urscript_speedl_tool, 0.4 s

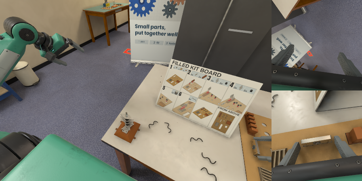R 582 582 210, -63 71 31, 45 0 89, 85. L -317 290 543, 33 76 56, -83 51 -21, 110. Base. Camera 1385, 0 70 72, 100 0 0

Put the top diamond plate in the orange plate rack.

speedl(in_tool([0.044, -0.001, -0.052, 0.00, 0.00, 0.00]), a=5) # right
rq_move(58) # right
speedl(in_tool([0.000, 0.000, 0.000, 0.00, 0.00, 0.00]), a=5) # left
rq_move(0) # left
set_base([0.000, 0.000, 0.000])
